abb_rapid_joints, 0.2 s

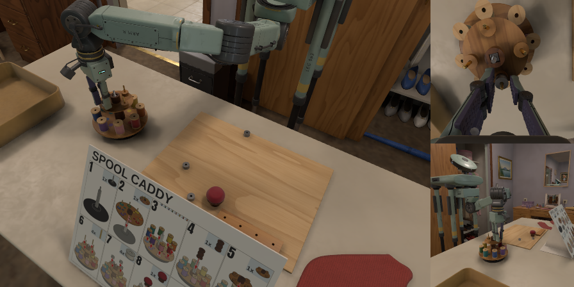R joints -10 110 92 78 71 93 -52, 736 -292 132, 1 0 -100, 28 96 0, 25. Torso joints 591. Base. Camera 1168 325 709, -60 -32 -73, -52 85 5
MoveAbsJ [-10.5,109.6,91.5,77.8,71.0,92.5,-51.6], vmax, fine, tool0;
g_MoveTo 24.9;
Set_torso [591.2];
Set_base [0.0,0.0,0.0];

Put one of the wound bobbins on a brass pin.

g_MoveTo 28.4;
